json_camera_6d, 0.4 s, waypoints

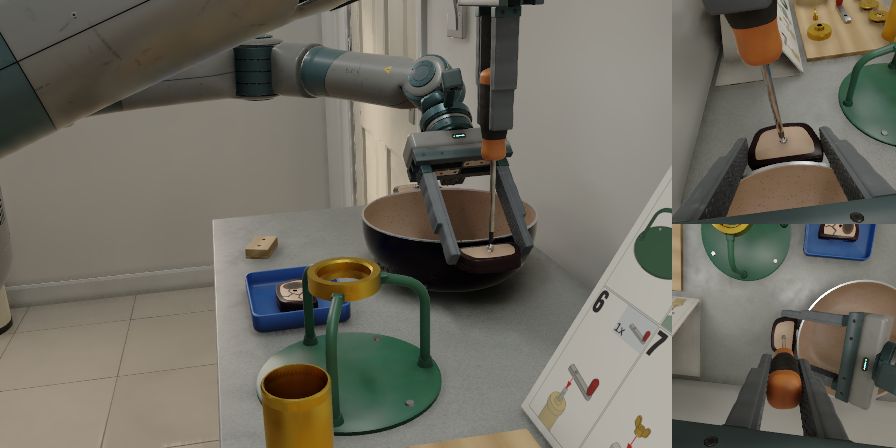R 177 -120 764, 5 95 32, -14 -31 94, 29. L 182 28 820, 18 84 -51, -98 10 -17, 81. Base. Camera 383, -4 -95 -32
{"right": {"position": [0.177, -0.120, 0.764], "rotation": [-0.988, 0.090, -0.123, -0.145, -0.306, 0.941], "gripper": 0.029}, "left": {"position": [0.182, 0.028, 0.820], "rotation": [0.094, -0.529, -0.844, -0.979, 0.103, -0.174], "gripper": 0.081}, "base": [0.000, 0.000, 0.000]}

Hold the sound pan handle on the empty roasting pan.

{"right": {"position": [0.176, -0.114, 0.766], "rotation": [-0.998, 0.060, -0.037, -0.054, -0.309, 0.950], "gripper": 0.000}, "left": {"position": [0.182, 0.028, 0.820], "rotation": [0.094, -0.529, -0.843, -0.979, 0.103, -0.174], "gripper": 0.075}, "base": [0.000, 0.000, 0.000]}
